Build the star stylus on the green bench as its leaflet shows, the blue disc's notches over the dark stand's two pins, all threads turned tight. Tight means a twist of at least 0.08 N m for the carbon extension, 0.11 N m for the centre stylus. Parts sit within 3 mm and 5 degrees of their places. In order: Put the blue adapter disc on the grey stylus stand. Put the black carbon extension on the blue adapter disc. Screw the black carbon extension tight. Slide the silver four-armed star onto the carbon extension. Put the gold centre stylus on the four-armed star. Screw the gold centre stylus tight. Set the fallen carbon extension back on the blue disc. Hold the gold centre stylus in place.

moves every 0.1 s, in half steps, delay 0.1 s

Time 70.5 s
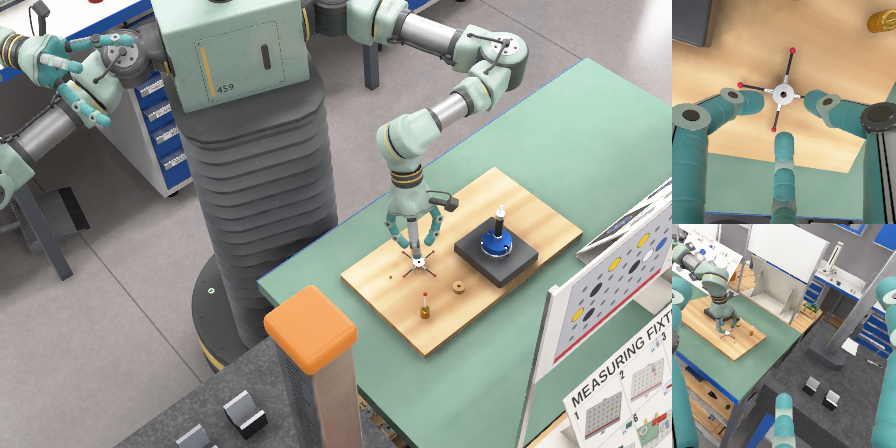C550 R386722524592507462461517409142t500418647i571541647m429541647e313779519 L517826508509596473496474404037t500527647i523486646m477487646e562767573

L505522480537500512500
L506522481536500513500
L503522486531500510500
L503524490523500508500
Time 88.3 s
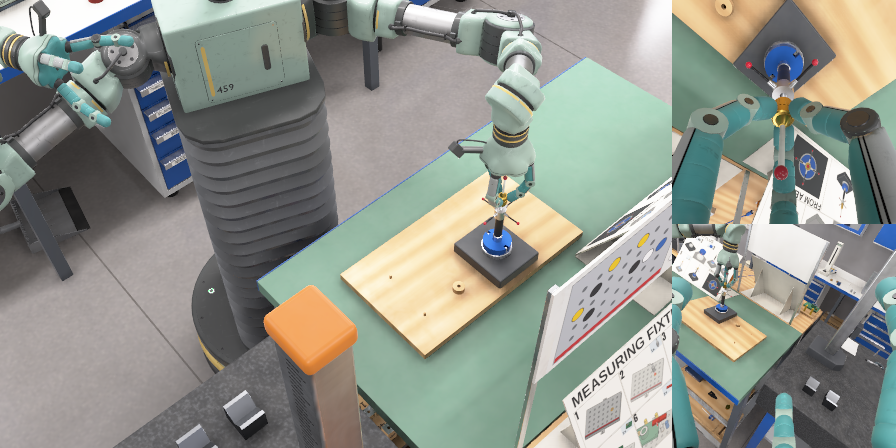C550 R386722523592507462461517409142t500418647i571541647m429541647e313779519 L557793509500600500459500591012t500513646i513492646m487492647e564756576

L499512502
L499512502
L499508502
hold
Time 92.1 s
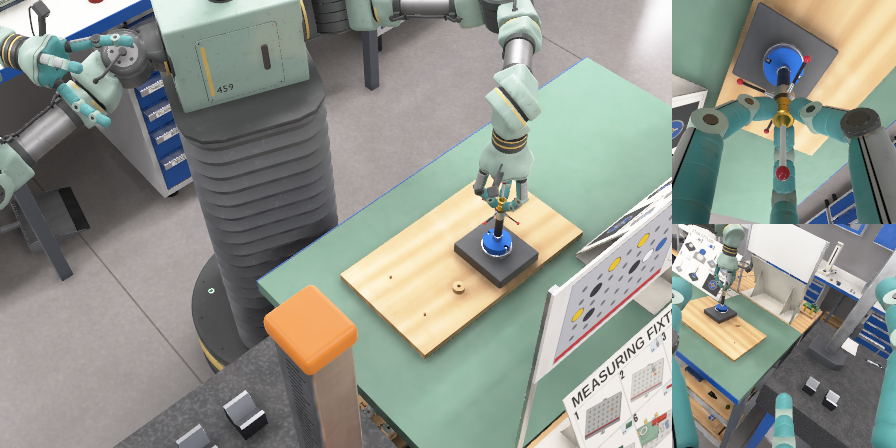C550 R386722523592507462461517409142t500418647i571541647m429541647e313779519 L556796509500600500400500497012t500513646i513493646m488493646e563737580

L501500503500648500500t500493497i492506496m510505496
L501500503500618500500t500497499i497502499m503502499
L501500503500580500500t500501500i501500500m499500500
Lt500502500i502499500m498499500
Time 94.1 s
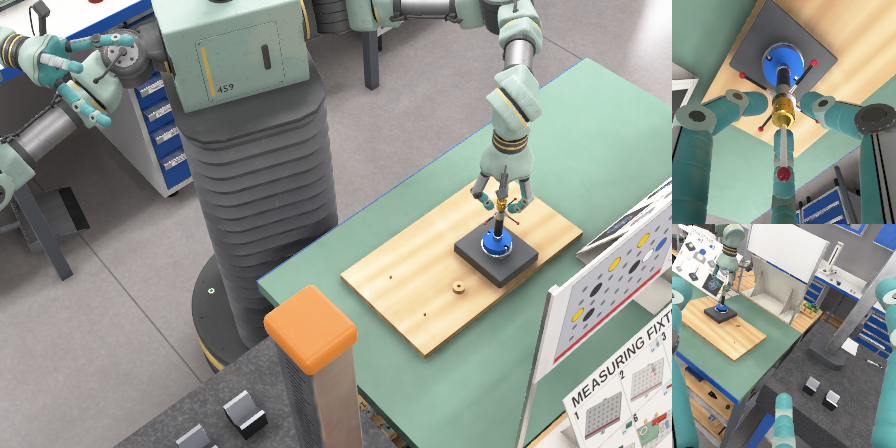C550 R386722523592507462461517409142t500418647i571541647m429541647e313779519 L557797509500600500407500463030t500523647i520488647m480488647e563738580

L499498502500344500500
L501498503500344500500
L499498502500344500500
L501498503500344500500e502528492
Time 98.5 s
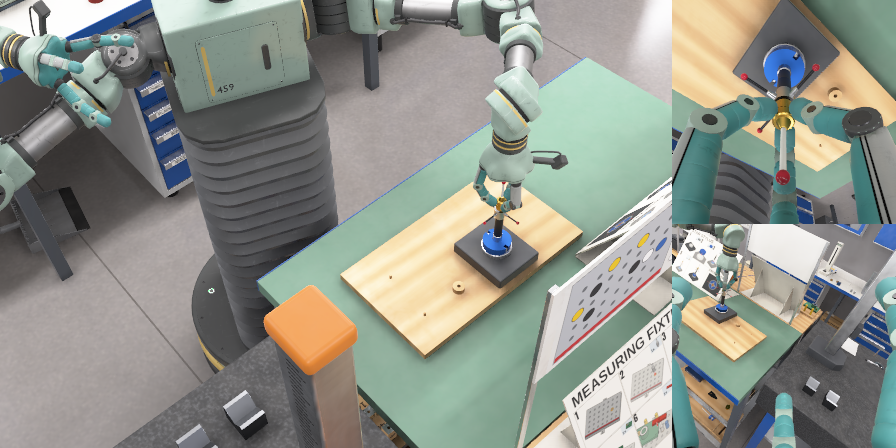C550 R386722523592507462461517409142t500418647i571541647m429541647e313779519 L557797509500600500522500403013t500514646i512493646m486493646e564743580

L499496502500654500500
L501498503500654500500
L500496504500654500500
L500496504500654500500i492507495m512505494
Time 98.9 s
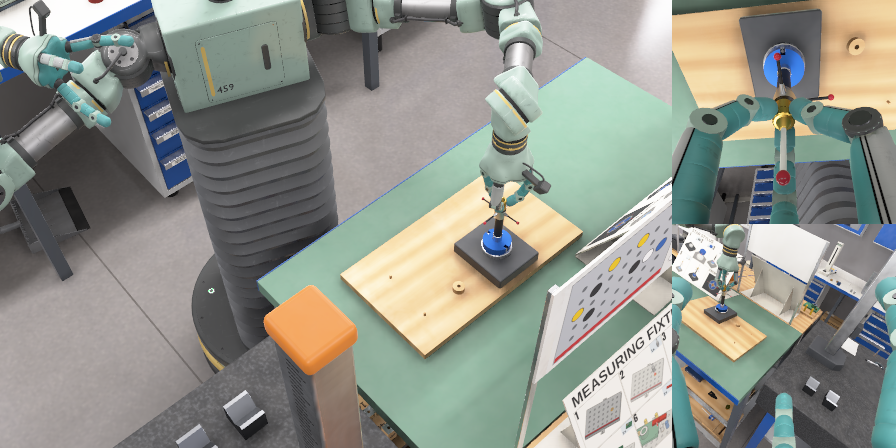C550 R386722523592507462461517409142t500418647i571541647m429541647e313779519 L557797509500600500447500415013t500514646i512493646m486493646e563740580

L498496503500654500500
L499496502500654500500
L499498502500654500500
L501498503500654500500
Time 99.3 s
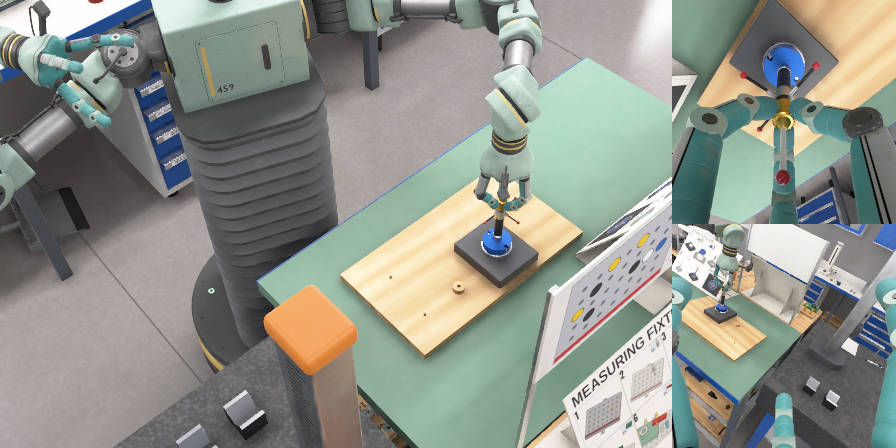C550 R386722523592507462461517409142t500418647i571541647m429541647e313779519 L557797509500600500402500478012t500514646i513493646m487492646e563738580

L501496503500654500500
L501496503500648500500t500494497i493504496m508505495
L501496503500616500500t500498499i498501499m503502499
L499496502500578500500t500501500i501500500m499500500
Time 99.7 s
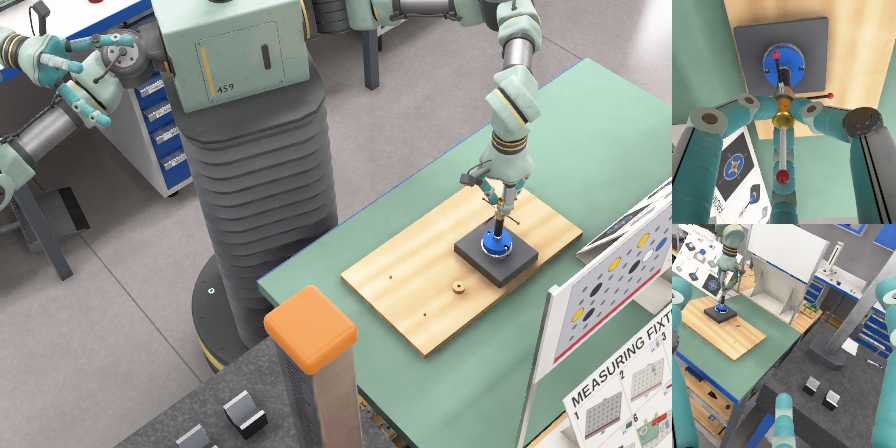C550 R386722523592507462461517409142t500418647i571541647m429541647e313779519 L557797509500600500415500553013t500514646i513493646m487492646e562736580

L499498502500542500500t500502500i502499500m498499500
Lt500503500i503499500m498498500
Lt500504500i504498500m497497500
Lt500507500i504497500m496497500
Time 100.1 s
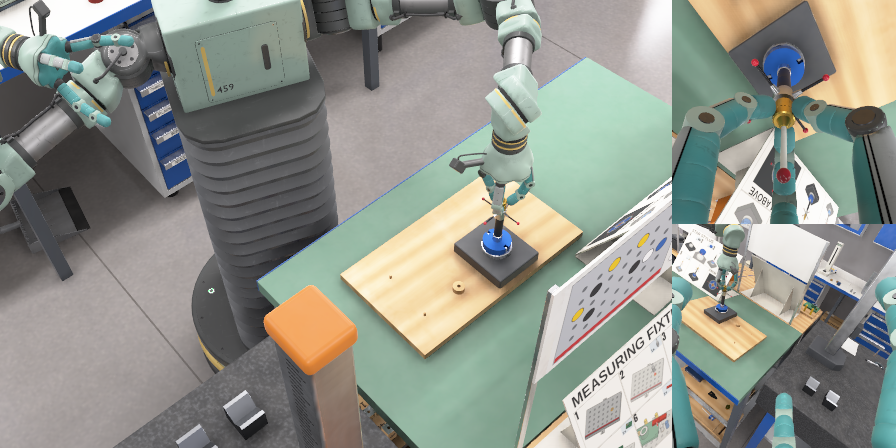C550 R386722523592507462461517409142t500418647i571541647m429541647e313779519 L557797509500600500438500579018t500517646i515492646m485492646e562735580

Li504497500m496498500
hold
Li502499501
hold
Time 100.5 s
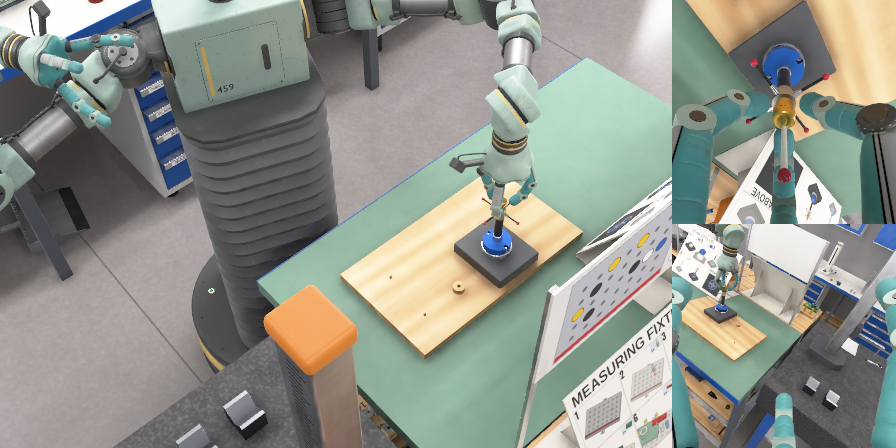C550 R386722523592507462461517409142t500418647i571541647m429541647e313779519 L557797509500600500439500579030t500523646i521489647m481489646e562735580

hold
L498498503
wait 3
L499496502500456500500
L499496502500412500500
L499496502500372500500
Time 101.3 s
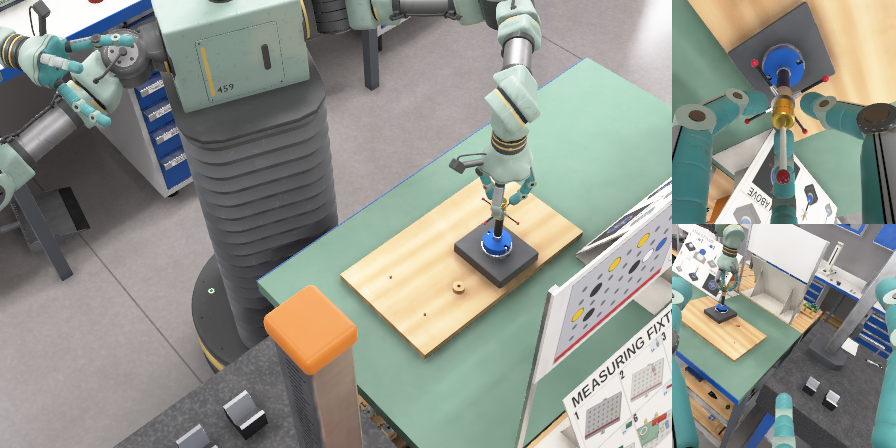C550 R386722523592507462461517409142t500418647i571541647m429541647e313779519 L556797509500600500433500574030t500523646i521489647m480489646e562735580

L501498503500354500500
L501498503500348500500
L500498504500346500500
L501498503500346500500
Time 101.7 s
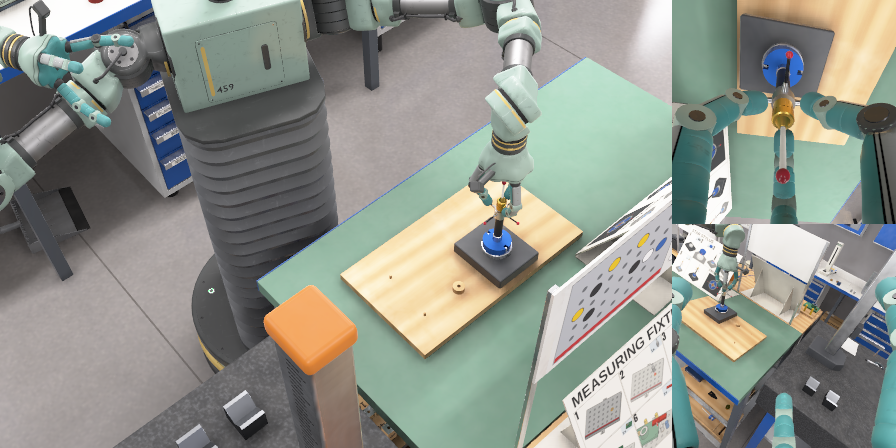C550 R386722523592507462461517409142t500418647i571541647m429541647e313779519 L556797509500600500401500511030t500523646i521489647m480489646e563737580

L501498503500344500500
L499496502498344499500
L499498502500344500500
L498496503500346500500
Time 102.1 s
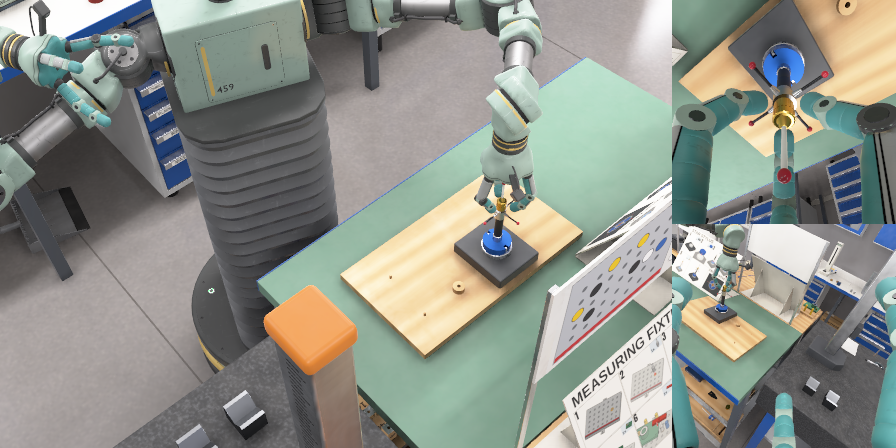C550 R386722523592507462461517409142t500418647i571541647m429541647e313779519 L557797509500600500423500437030t500523646i521489647m480489646e563739580

L498498503500346500500
L498498503500346500500
L499498502501344498500
L499498502500344500500
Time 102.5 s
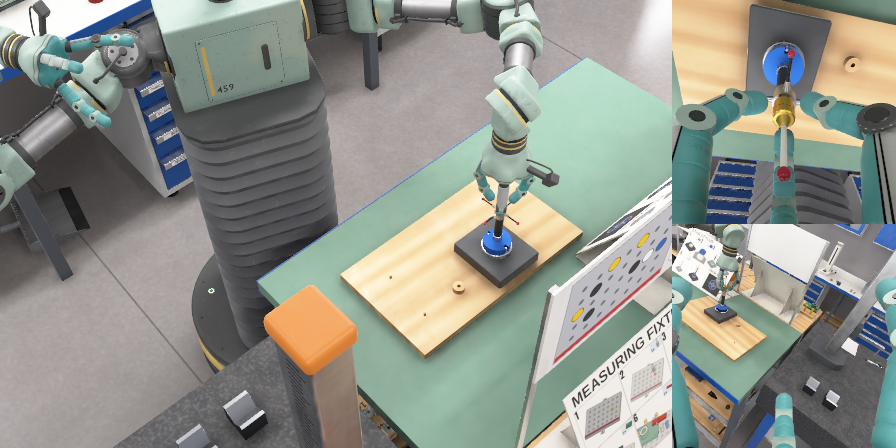C550 R386722523592507462461517409142t500418647i571541647m429541647e313779519 L556797509500600500491500400030t500523646i521489647m480489646e564741580

L501498503500344500500
L499496502500344500500
L501498503500344500500
L501496503500344500500e500528488
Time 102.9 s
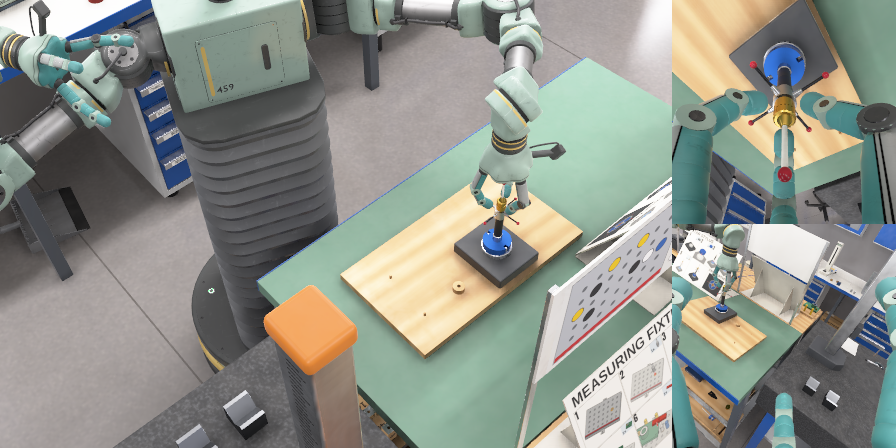C550 R386722523592507462461517409142t500418647i571541647m429541647e313779519 L556797509500600500565500424030t500523646i521489647m480489646e564744579

L501498503500346500500
L499498502500346500500
L499498502500346500500
L499498502500344500500
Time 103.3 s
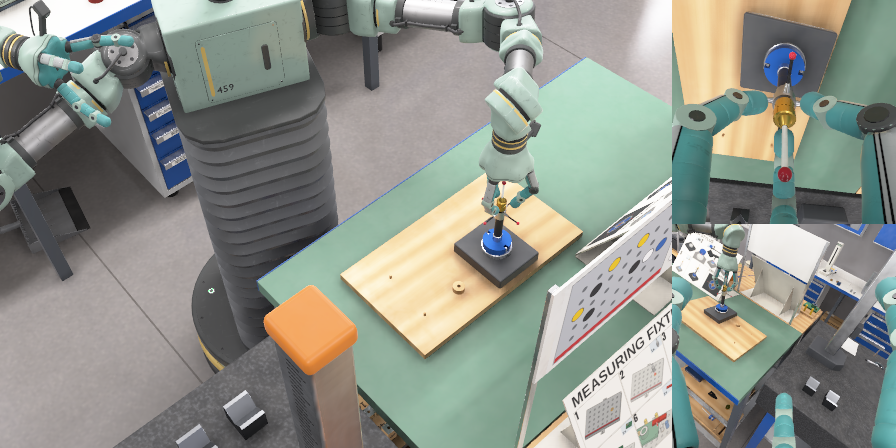C550 R386722523592507462461517409142t500418647i571541647m429541647e313779519 L557797509500600500600500493030t500523646i521489647m480489646e564748579

L499498502500344500500
L498498503500344500500
L498498503500346500500
L498498503500346500500
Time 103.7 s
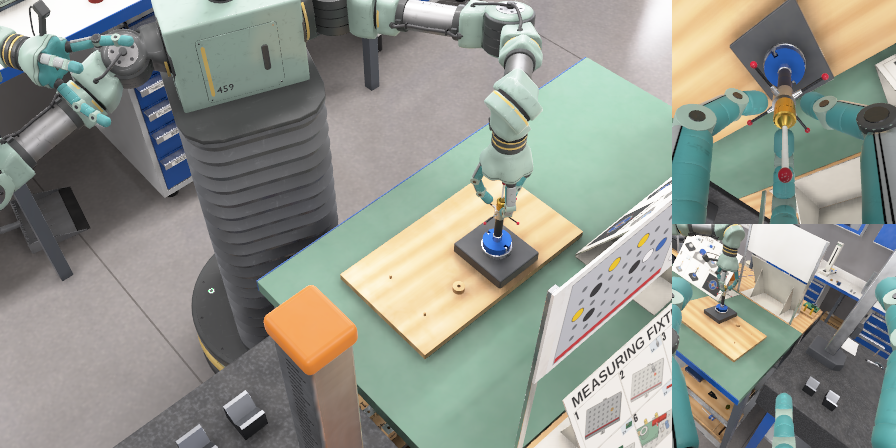C550 R386722523592507462461517409142t500418647i571541647m429541647e312779519 L556797509500600500575500567030t500523646i521489647m480489646e564752578

L501498503500346500500t500497501i496502500m503502501
L501498503500344500500t500489501i489506500m509505501
L501498503500350500500t500489500i489506500m510506500
L499498502500380500500t500497498i496502498m504502498
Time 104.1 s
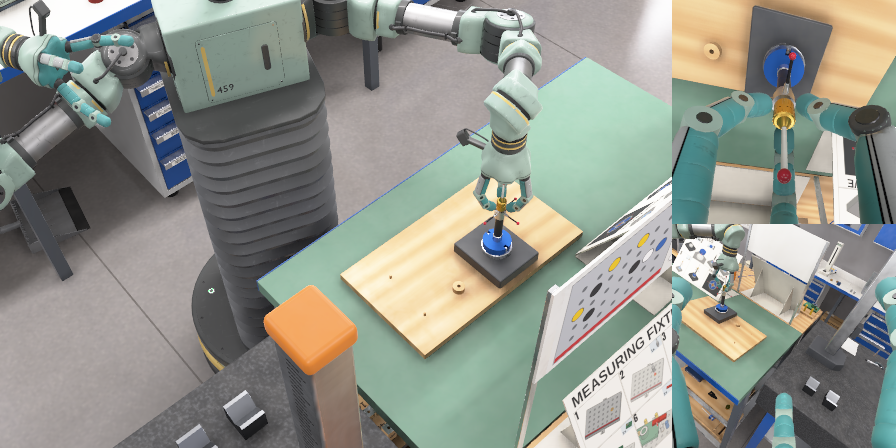C550 R386722523592507462461517409142t500418647i571541647m429541647e312779519 L556797509500600500505500600018t500517647i515492647m485491647e564755577

L499498502500418500500t500495497i492504495m508505495
L499498502500462500500t500491496i488506493m512508493
L501496503500500500500t500490496i488506494m512508493
L498496503500552500500m511509494
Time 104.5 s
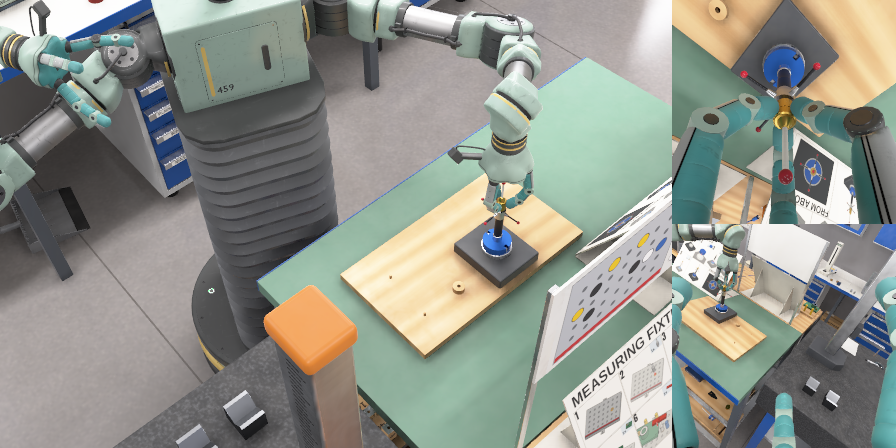C550 R386722523592507462461517409142t500418647i571541647m429541647e312779519 L556797509500600500463500593013t500515646i512494646m488492646e564758576

L498496503500596500500i488505494
L498496503499628502500
L501496503499644502500i489506494m512508493
L501496503499650502500
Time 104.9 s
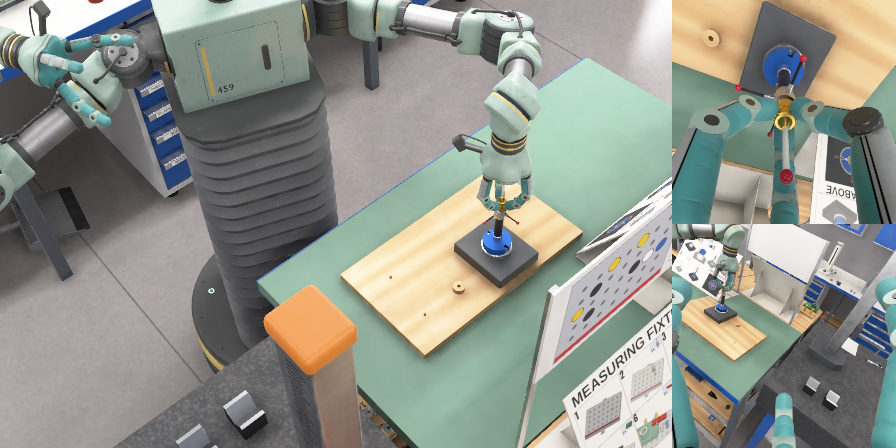C550 R386722523592507462461517409142t500418647i571541647m429541647e312779519 L556797509500600500506500600012t500515646i511493646m487493647e564756577

L501496503500652500500
L499496502500654500500
L499496502500654500500
L499496502500654500500
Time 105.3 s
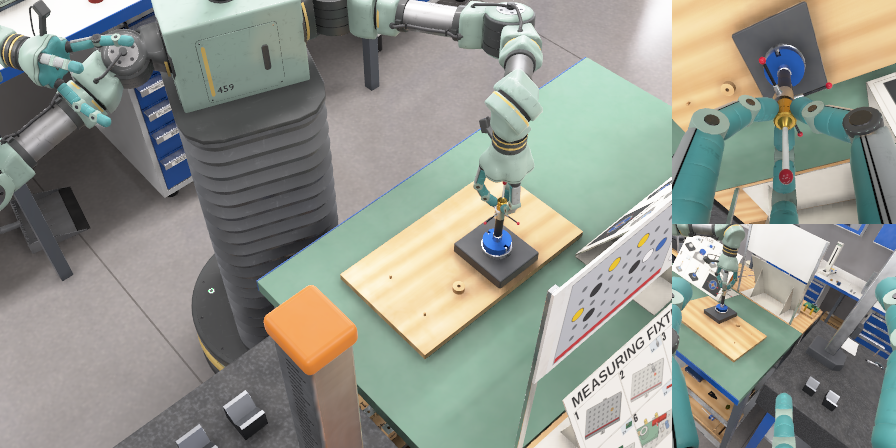C550 R386722523592507462461517409142t500418647i571541647m429541647e312779519 L556797509500600500575500567012t500515646i512493646m487493647e564752578

L499496502498654499500
L498496503498654499500
L498498503500654500500
L500496504500654500500
